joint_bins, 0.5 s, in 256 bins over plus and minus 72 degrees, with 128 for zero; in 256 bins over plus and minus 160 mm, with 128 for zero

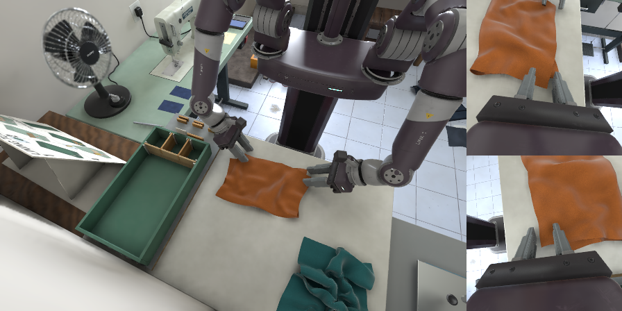R joints 13 27 43 88 -123 -45 -153, 425 -134 25, 3 60 -80, 100 0 4, 35. L joints 9 25 57 73 -117 -55 -154, 430 79 25, 0 -74 -67, -100 4 -4, 35. Torso joints 695. Base. Camera 814 15 657, -49 -25 -84, -39 92 -4

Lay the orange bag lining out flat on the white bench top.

128 131 129 126 129 129 126 95 128 131 128 126 128 128 127 96 128 128 128 128
